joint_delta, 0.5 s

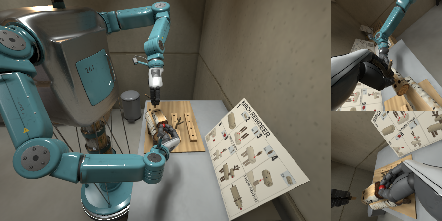R joints 37 34 -47 69 123 -64 20, 439 -91 1013, -52 86 0, 74 45 -50, 9, tips 16 34 123, 24 57 125, 7 59 125. L joints 103 26 -113 117 67 -35 36, 381 -18 1088, 2 -3 -100, -38 92 -3, 3, tips 15 -36 124, 24 -53 126, 6 -54 125. Torso joints 434. Base. Camera 550 -574 1460, -17 79 -59, 97 22 1

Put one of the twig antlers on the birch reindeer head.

R500500500500500500500491t501515495i498493497m499492496 L492498492488515522461497t502490497i498507497m500503498 B500500500
